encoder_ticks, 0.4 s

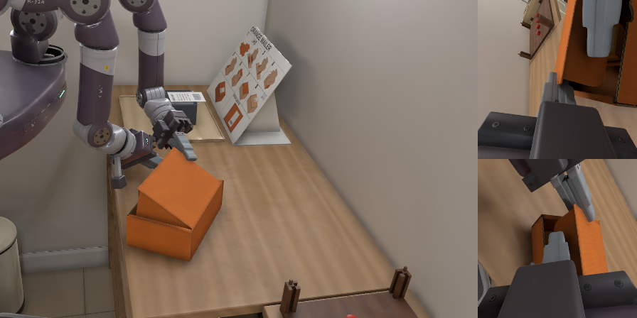R joints -23 22 60 103 -22 -55 -49, 392 30 124, 53 57 -63, 81 -13 57, 0. L joints 9 31 68 80 -62 -69 -70, 457 69 128, 57 -74 -36, -47 7 -88, 5. Torso joints 840. Base. Camera 574 -1072 788, 0 87 -49, 99 5 11
1781,2293,2736,3218,1798,1417,1486,0,2154,2404,2822,2957,1346,1268,1248,5,840,0,0,2048

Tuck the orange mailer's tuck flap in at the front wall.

1759,2298,2744,3218,1835,1416,1481,0,2169,2469,2858,2896,1352,1181,1159,4,840,0,0,2048
